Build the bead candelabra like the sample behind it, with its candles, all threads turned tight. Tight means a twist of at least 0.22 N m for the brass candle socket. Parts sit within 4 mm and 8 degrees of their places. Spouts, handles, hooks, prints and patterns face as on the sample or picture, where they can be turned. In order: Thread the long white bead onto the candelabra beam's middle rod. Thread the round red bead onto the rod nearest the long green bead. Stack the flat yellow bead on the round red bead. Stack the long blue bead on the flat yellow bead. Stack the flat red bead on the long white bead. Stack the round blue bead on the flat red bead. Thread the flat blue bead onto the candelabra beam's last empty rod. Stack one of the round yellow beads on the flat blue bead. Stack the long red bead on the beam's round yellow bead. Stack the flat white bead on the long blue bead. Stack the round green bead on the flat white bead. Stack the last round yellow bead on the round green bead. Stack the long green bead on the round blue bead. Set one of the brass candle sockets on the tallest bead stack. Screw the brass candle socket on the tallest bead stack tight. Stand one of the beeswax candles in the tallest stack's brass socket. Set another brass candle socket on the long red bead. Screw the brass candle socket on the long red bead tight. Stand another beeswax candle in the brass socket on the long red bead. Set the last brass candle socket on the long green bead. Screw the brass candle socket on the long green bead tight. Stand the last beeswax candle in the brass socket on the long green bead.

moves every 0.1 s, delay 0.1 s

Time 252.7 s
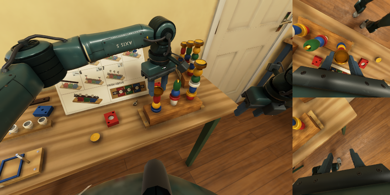C544 R585591325500597526600500496053e633535253 L510587346499600499413499451045e443538314

L500500500501557499500
L500500500501557499500
L500500500501557499500
L500500500501556499500
L500500500500541499500
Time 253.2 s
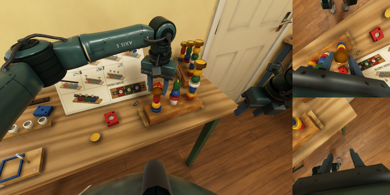C544 R585591325500597526600500496053e633535254 L510587346499600500412499548045e443537314

L500500500500519499500
hold
hold
L500500500500500500510
L500500500500500500509
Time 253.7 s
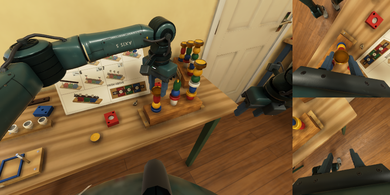C544 R585591325501597526600500496053e633535254 L510587346500600500428500569045e442537314

hold
hold
L500500500499493499500
L500500500499472500500
L500500500499452500500
